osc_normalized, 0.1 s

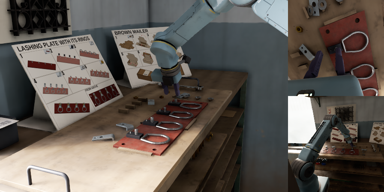R 633 -265 889, -7 -41 -91, -99 13 2, 35. Base. Camera 256 816 1187, 41 -87 -26, -91 -42 -2

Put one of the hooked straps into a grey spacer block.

[0.106, -0.031, 0.000, 0.081, 0.005, 0.177, 0.02, 0.000, 0.000, 0.000]
